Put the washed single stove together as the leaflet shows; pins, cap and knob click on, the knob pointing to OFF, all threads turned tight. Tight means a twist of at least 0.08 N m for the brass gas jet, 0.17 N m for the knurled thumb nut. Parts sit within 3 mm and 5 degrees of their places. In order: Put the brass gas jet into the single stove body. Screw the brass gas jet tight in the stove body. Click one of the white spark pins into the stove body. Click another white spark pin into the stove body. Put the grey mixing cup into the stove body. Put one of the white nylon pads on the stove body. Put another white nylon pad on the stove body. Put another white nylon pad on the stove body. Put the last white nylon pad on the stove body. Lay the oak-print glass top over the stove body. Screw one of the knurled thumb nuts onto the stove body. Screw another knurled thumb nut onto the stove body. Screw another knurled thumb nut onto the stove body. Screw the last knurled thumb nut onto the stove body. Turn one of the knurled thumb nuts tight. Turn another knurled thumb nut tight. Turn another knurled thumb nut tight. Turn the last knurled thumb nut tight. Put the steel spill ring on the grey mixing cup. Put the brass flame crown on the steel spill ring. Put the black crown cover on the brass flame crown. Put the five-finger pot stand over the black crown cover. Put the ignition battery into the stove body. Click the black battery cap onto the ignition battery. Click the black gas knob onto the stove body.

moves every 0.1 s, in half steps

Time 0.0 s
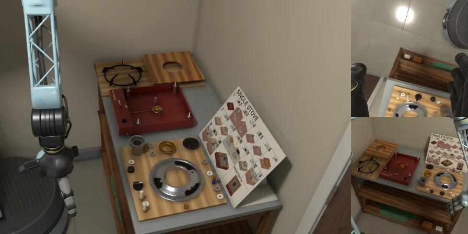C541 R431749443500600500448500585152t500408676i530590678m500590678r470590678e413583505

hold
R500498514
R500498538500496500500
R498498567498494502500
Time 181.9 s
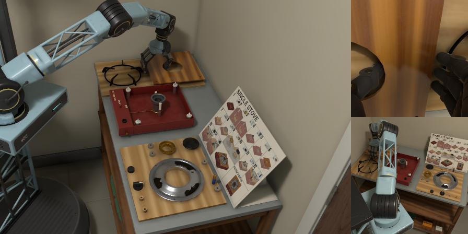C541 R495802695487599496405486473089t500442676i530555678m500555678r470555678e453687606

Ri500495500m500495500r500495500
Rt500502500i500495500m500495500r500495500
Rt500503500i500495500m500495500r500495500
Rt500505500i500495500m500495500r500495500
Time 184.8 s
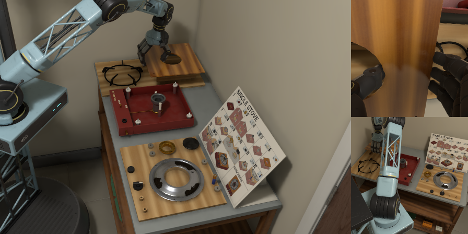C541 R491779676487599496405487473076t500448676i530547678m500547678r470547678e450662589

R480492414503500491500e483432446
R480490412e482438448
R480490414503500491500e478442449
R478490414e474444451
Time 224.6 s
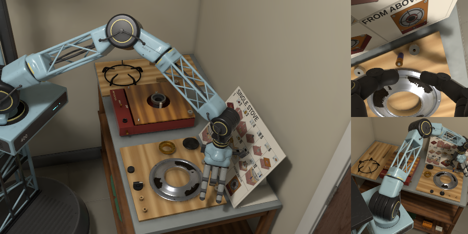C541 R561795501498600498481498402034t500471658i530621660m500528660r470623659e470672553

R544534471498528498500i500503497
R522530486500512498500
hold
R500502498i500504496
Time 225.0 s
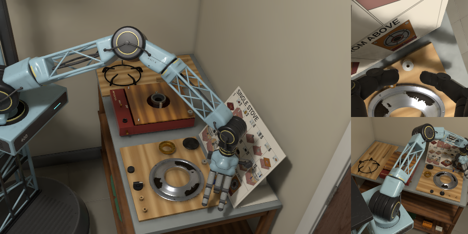C541 R565799498498600498472497404034t500471658i530622660m500528660r470623659e474681550

R498498500500500498500i500504496
hold
R500512500
R500532502500502498500
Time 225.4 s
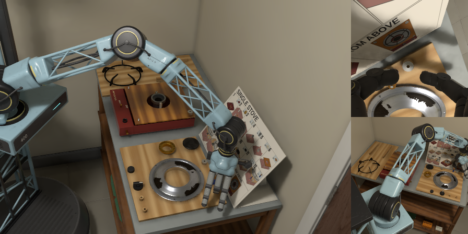C541 R565801498499600498472497404034t500471658i530622660m500528660r470623659e474681550

R500546500
R500544500500500498500
R500530500
R500514500
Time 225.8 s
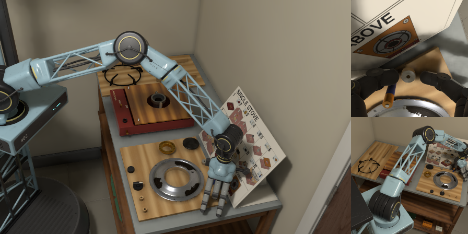C541 R565810498500600498471498404034t500471658i530622660m500528660r470623659e476686549

hold
hold
Rt500503500i500503497m500496500r500502498
Rt500505500m500495500
Rm500495500
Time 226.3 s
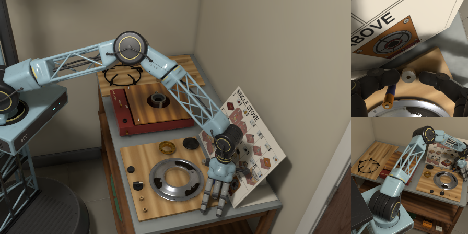C541 R565810498500600498471498404029t500473658i530621660m500525660r470622660e476686549

Rm500495500
Rt500503500m500495500
Rm500495500
Rt500499500m500498499
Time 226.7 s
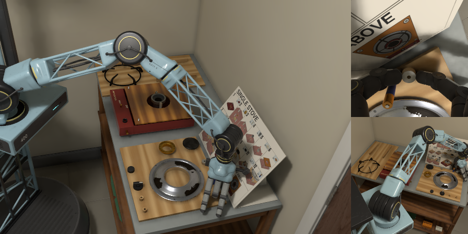C541 R565809498500600498471498404021t500476658i530621660m500520661r470622660e476686549

Rt500502498i500501499m500494496r500501499
Rt500505497i500497502m500490494r500497503
Rt500506497i500494505m500490495r500493506
R500494500t500507497i500493505m500489496r500492506e499502508
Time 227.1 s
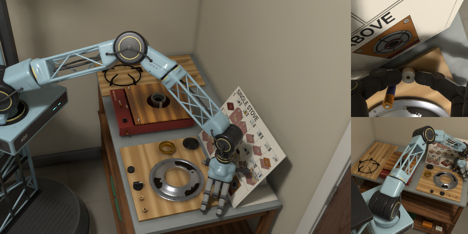C541 R565809498500600498471498404020t500476657i530614666m500518659r470617664e476686549

R500482500i500495503r500492506
R500472500t500507497i500496503r500493505
R500462498i500493504r500493504
R498468498
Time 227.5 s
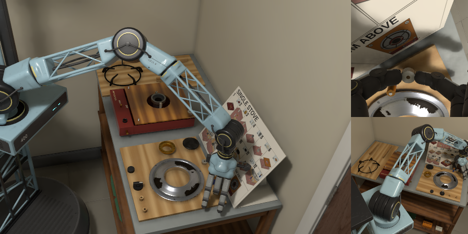C541 R566803498500600498471498404019t500476657i530607671m500518660r470607670e475683551

R498484500i500496502r500496502
Ri500495503r500494504
Ri500494503r500493504
hold
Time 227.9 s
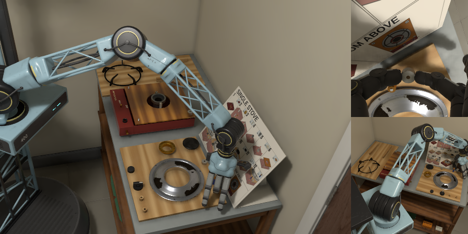C541 R565802498500600498471498404019t500476657i530600674m500518660r470600674e475682551

R498488502r500499500
R493468507i500497501r500499500
R473460524i500497501r500498501
R447472549
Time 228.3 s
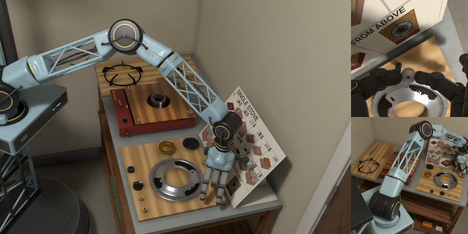C541 R561796502500600498471498404019t500476657i530596676m500518660r470598675e472677553

R428482568i500498501r500497501
R421486575e450440569
R417488578500502502500
R417492578r500499500
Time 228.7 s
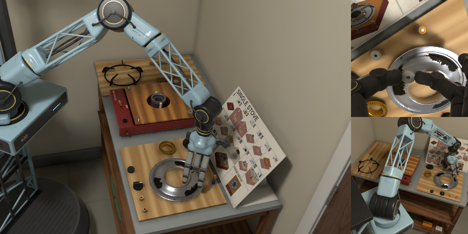C541 R544794519500600498471498404019t500476657i530595676m500518660r470595676e461663566

R419490576
R419490577
R417490578
R417490578e438458554
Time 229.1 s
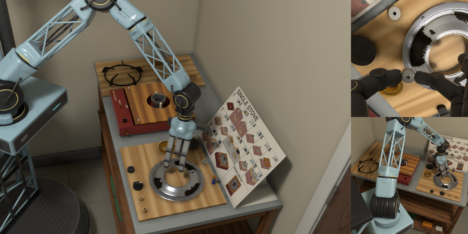C541 R526792535500600498471498404019t500476657i530594677m500518660r470595676e448650577

R419488577e437462552
R419490579498502502500
R417490576
R419490576500500502500
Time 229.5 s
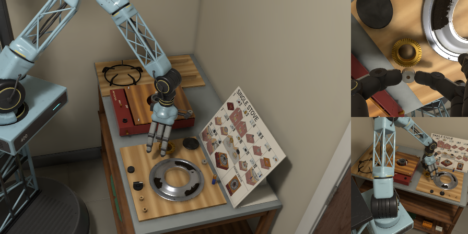C541 R507789552500600497470497405019t500476657i530594677m500518660r470595676e432642587

R419490577
R417490578
R419490576500502502500
R422492573e430478529
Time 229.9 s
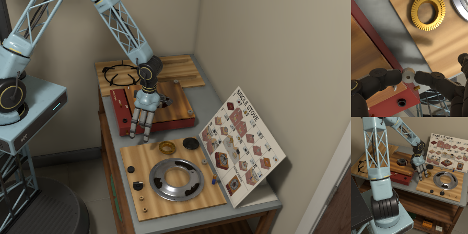C541 R489787569500600497469497405019t500476657i530594677m500518660r470595676e417634593

R433492563
R447494551
R468496531
R488498512
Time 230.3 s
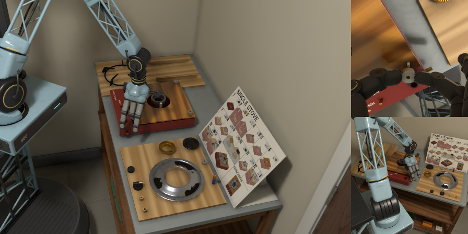C541 R480786578499600497469497405019t500476657i530594677m500518660r470595676e406630597

hold
R500500498
hold
R504510497
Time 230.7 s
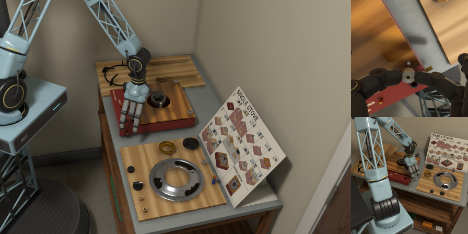C541 R480787578499600497469497405019t500476657i530594677m500518660r470595676e405630597

R509526494500500502500
R511532494
R508526497
R500516498
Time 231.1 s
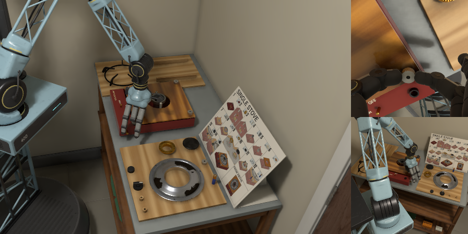C541 R481793577498600497469497405019t500476657i530594677m500518660r470595676e411634598

hold
R500500500
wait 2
Rt500504499m500495498
Rt500499500m500499500
Rm500501500
Rt500499500
Rt500499500
Rt500499500m500501500
Rt500495500m500504500
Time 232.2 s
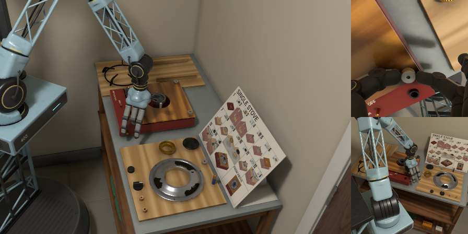C541 R481793577498600497469497405023t500474657i530594677m500520661r470595676e411634598

Rm500505499
Ri500504498r500504498
Rt500500501i500516491m500503500r500515492
R500486500t500502500i500520488m500501500r500517491
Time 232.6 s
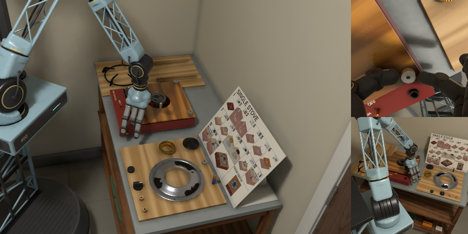C541 R481793577498600497469497405032t500470657i530599674m500525660r470600674e412634598

R502464498t500502500i500516490r500516490
R522460484500494500500t500499500i500514490m500502500r500514490
R557480465498486500500i500510493r500512491
R585502450498480500500i500508494e561528490
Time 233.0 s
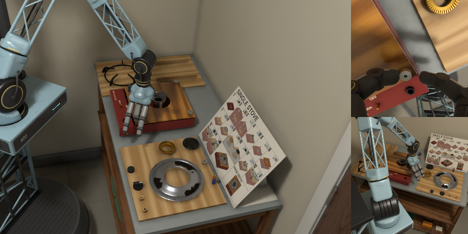C541 R487787574499600497474497404033t500471658i530620661m500527660r470619661e412633595

R591512445498478500500i500504496r500505496
R591512445498478500500i500502498
R590512443498478500500
R592514443498480498500r500501499
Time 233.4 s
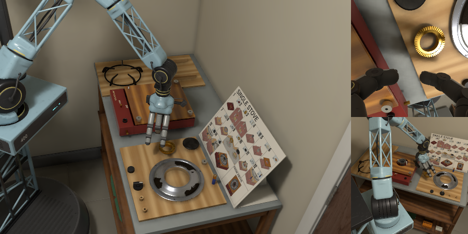C541 R507789562498600495491495401034t500470658i530624657m500527660r470624658e428641591

R591514445498480498500
R591512445498478498500
R591512445498478498500e562544472
R590512443498478498500
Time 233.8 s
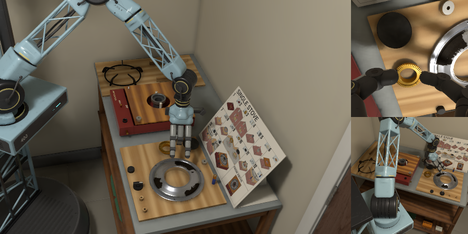C541 R527792550499600493507493400034t500470658i530624657m500527660r470624657e443650585

R591514445497478496500
R589516446497480496500
R585516448497480496500
R570518457498484498500
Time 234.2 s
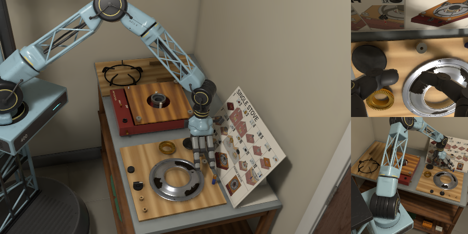C541 R547796538501600491523491403034t500470658i530624657m500527660r470624657e456661576

R550522468498488498500
R529518481
R511508494
hold
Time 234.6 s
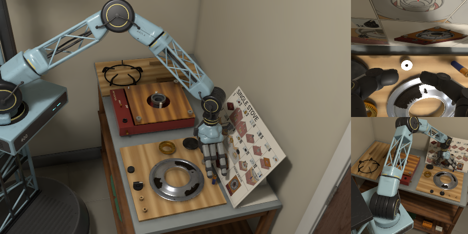C541 R554799533501599490528490405034t500470658i530624657m500527660r470624657e462667572

hold
R500500500
R500512500500498498500
R500534502
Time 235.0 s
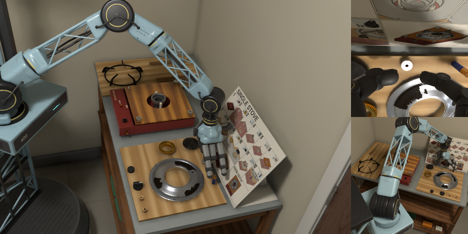C541 R554800533502599490528490405034t500470658i530624657m500527660r470624657e462667572

R500546502
R502546502502500498500
R500530500e509518503
R498514500
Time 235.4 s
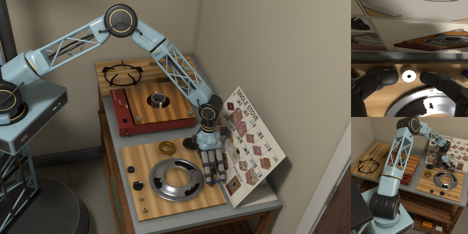C541 R555809534503599491529490405034t500470657i530624657m500527660r470624657e464672572

hold
hold
Rt500503501m500497500
Rt500504501m500495500
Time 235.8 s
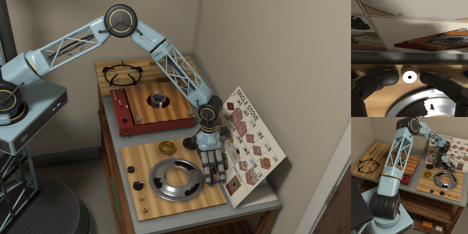C541 R555809534503600491529490405033t500471657i530624657m500527660r470624657e464672572

Rt500504501
Rt500503501m500495500
R500500498t500503501m500495500
Rm500495500
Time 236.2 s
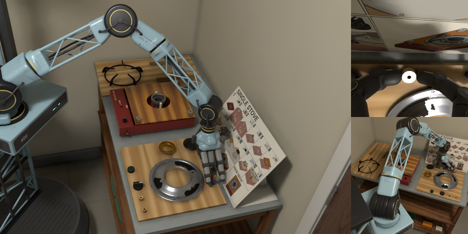C541 R555809534503600491529490405023t500475658i530624657m500521660r470624657e464672572

Rt500498500m500499500
Rt500500499i500498502m500497498r500498502
Rt500501499i500493506m500496497r500493506
Ri500493506m500496498r500493506
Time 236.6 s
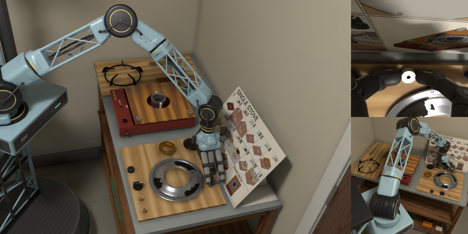C541 R555809534503600491529490405022t500475657i530622659m500520660r470622659e464672572

Rt500503499i500492506m500495498r500492506
R500498500i500492506r500492506
R500490500i500492506m500496499r500492506
R500478500i500492505r500492505
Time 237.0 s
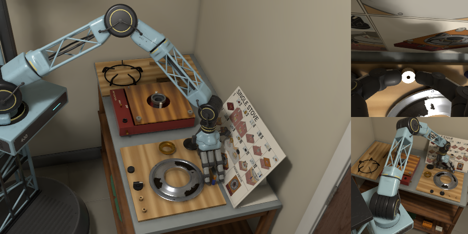C541 R555809534503599491529490405021t500475657i530613667m500519660r470612667e464672572

R500468500i500492505r500492505
R500466500
R500474500i500494503m500495498r500493504
hold
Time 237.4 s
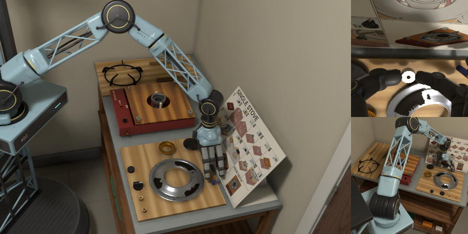C541 R555802534504599491529490405021t500475657i530604672m500519660r470604672e462668572

R500496498t500503499i500496502
hold
hold
R500500500
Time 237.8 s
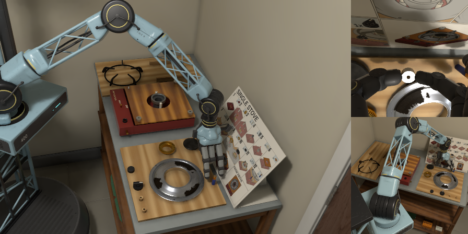C541 R555802534504599490529490405021t500475657i530601673m500519660r470601674e462668572

R500496500t500504499m500494497
R498476502t500506498m500490496
R495452505t500507498i500498501m500489495r500497501
R480428515500504500500t500507497i500496502m500488494r500496502
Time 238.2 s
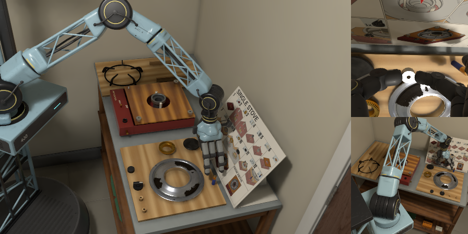C541 R554795535504599491528490405019t500476657i530600674m500519660r470599674e460664573

R462420530500508500500i500496502r500496502
R437440550498512502500t500507497i500496502r500497501
R421468567498516502500
R415490576500518502500e435462561
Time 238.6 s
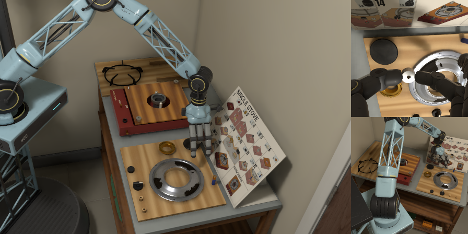C541 R540784546503599490518490402019t500476657i530596676m500519660r470595676e447652580

R411498577500518502500
R411500577498518502500
R415500580498520502500
R416500582500520502500
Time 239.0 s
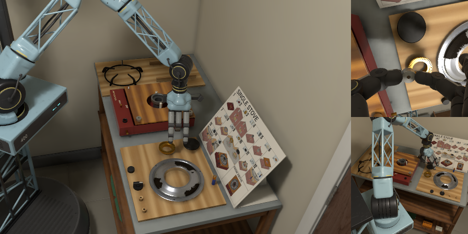C541 R521784564501599489504489401019t500476657i530595676m500519660r470595676e433645592

R418502582500518502500
R420500581500518502500e433486551
R420500585500520502500
R423500587500520502500
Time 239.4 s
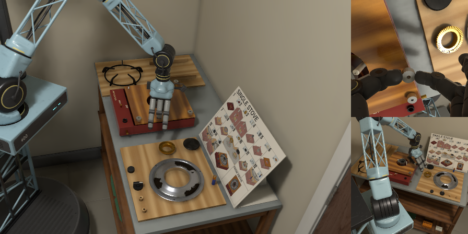C541 R503784582499599490489490401019t500476657i530595676m500519660r470595676e417641603

R425500587500520502500
R425500587500520502500
R427500588500520500500
R429500592500520500500e432504543
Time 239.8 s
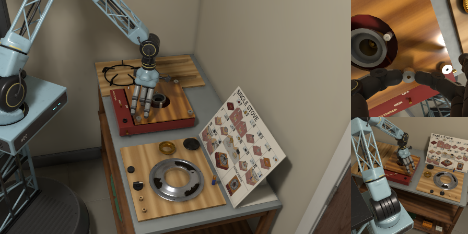C541 R486784601498599490474490404019t500476657i530595676m500519660r470595676e402639611

R432500594500520502500e432508543
R434500595500520502500
R436500595500520502500
R438502593500520502500e452502520
